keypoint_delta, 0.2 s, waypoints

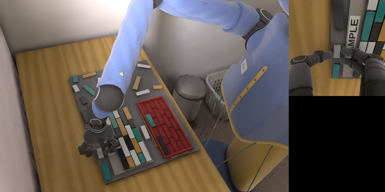R -86 999 534, 0 100 0, 93 -1 37, 20, tips 0 -22 159, 15 21 160, -15 21 160. Base. Camera 1033, 7 76 64, 100 -9 0

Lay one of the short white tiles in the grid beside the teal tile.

R500502500496500498505500501t500500500i500499500m500499500
